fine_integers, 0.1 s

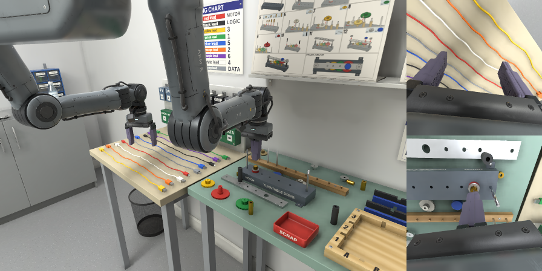R 422 -362 871, 0 0 -100, 38 93 0, 0. L 481 108 876, 0 0 -100, 0 100 0, 94. Base. Camera -409 -407 1261, 90 25 -35, 25 -97 -5
42170,-36198,87093,-6012,-30830,-44,0,48095,10778,87633,-1,-31415,0,9400,0,0,0

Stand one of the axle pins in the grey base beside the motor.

45905,-37933,88493,-4796,-31041,-44,2400,48105,10775,87612,1,-31416,0,9400,8,-19,-1
